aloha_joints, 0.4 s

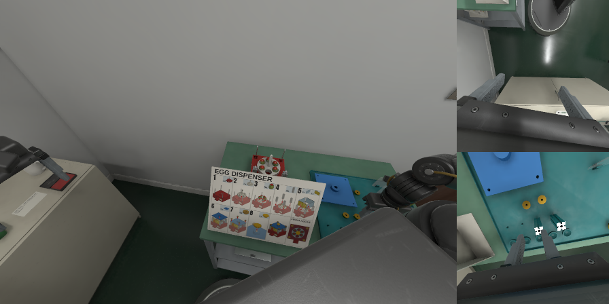R joints 92 111 -124 110 -61 -11 -60, 163 -629 140, 0 0 -100, -55 -84 0, 34. L joints 139 39 -122 124 -70 31 -145, 429 280 461, 0 0 -100, -71 71 0, 110. Torso joints 919. Base. Camera 123 -30 775, 64 -26 -73, -38 -93 0
[2.420, 0.676, -2.133, 2.167, -1.227, 0.538, -2.528, 1.00, 1.611, 1.929, -2.156, 1.916, -1.058, -0.187, -1.053, 0.31, 0.919, 0.000, 0.000, 0.000]

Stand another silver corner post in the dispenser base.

[2.422, 0.676, -2.133, 2.169, -1.227, 0.538, -2.527, 1.00, 1.607, 1.933, -2.258, 1.870, -0.945, -0.191, -1.113, 0.31, 0.919, 0.000, 0.000, 0.000]
